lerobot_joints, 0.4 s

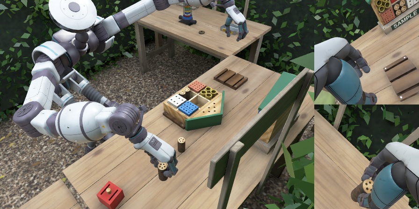R joints 134 52 -80 67 77 -70 17, 961 -471 174, 0 0 -100, 100 -2 0, 27, tips 21 31 153, 31 79 155, 6 79 154. L joints 154 51 -107 62 108 -64 -9, 941 471 245, 1 0 -100, -95 30 0, 51, tips 21 -23 153, 30 -94 155, 6 -94 154. Torso joints 250. Camera 1230 -882 940, -40 62 -68, 87 49 -7
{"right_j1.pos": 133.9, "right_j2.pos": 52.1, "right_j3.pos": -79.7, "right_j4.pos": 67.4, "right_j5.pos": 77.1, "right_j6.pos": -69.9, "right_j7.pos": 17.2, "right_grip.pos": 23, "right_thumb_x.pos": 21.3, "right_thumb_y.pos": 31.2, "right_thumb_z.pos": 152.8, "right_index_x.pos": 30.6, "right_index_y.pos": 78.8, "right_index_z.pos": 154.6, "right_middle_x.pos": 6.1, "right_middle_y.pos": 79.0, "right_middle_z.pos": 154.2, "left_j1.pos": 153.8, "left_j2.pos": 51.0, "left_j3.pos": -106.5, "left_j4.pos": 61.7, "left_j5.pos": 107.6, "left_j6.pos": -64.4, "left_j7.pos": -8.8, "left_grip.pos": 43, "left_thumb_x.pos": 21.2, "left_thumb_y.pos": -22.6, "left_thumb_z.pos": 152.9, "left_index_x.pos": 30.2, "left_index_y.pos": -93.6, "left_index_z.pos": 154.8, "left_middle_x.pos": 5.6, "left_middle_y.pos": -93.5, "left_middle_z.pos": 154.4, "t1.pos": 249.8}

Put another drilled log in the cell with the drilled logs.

{"right_j1.pos": 134.9, "right_j2.pos": 51.5, "right_j3.pos": -80.7, "right_j4.pos": 78.5, "right_j5.pos": 77.4, "right_j6.pos": -71.3, "right_j7.pos": 23.0, "right_grip.pos": 10, "right_thumb_x.pos": 24.2, "right_thumb_y.pos": 54.3, "right_thumb_z.pos": 146.8, "right_index_x.pos": 29.5, "right_index_y.pos": 62.8, "right_index_z.pos": 149.6, "right_middle_x.pos": 6.0, "right_middle_y.pos": 71.0, "right_middle_z.pos": 151.2, "left_j1.pos": 154.1, "left_j2.pos": 51.1, "left_j3.pos": -106.5, "left_j4.pos": 61.7, "left_j5.pos": 107.6, "left_j6.pos": -64.6, "left_j7.pos": -8.8, "left_grip.pos": 43, "left_thumb_x.pos": 21.3, "left_thumb_y.pos": -22.2, "left_thumb_z.pos": 152.9, "left_index_x.pos": 30.2, "left_index_y.pos": -93.6, "left_index_z.pos": 154.7, "left_middle_x.pos": 5.6, "left_middle_y.pos": -93.6, "left_middle_z.pos": 154.3, "t1.pos": 246.9}
